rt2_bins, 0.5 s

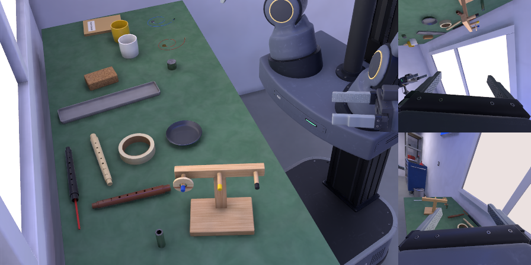R 304 -247 370, 84 54 -7, 51 -76 40, 110. L 326 261 314, 70 -71 -7, 69 65 32, 110. Camera 901 719 926, -36 -63 -69, -84 54 -7

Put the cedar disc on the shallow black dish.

0 128 128 128 128 128 128 0 150 121 134 146 127 118 12
